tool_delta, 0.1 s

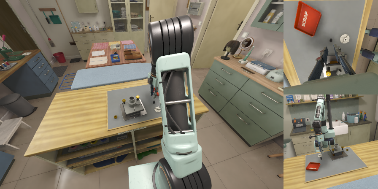R 88 537 556, -1 100 1, 50 1 -87, 26. Base. Camera 649, 0 69 72, 100 0 0

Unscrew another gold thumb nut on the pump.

R471489475499500518509
